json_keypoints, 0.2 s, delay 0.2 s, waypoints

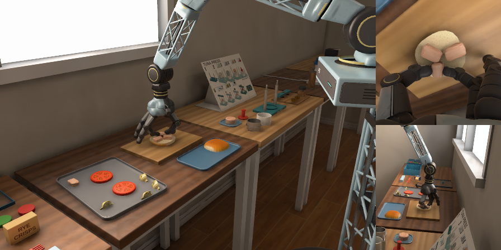R 778 -124 40, 1 0 -100, 85 53 0, 21, tips 0 -25 158, 30 108 170, 0 19 160, -30 108 169. Base. Camera 380 1153 606, 20 -91 -36, -98 -21 0
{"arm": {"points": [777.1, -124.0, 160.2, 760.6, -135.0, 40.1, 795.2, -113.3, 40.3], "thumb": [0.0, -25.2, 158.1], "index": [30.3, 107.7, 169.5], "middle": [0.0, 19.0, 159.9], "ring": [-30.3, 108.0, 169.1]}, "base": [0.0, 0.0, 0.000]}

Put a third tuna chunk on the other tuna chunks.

{"arm": {"points": [777.6, -124.0, 160.1, 758.5, -136.3, 40.0, 797.6, -111.6, 40.2], "thumb": [0.0, -29.2, 158.1], "index": [30.3, 119.7, 161.5], "middle": [0.0, 25.0, 159.9], "ring": [-30.3, 119.0, 161.1]}, "base": [-0.1, 0.0, 0.000]}
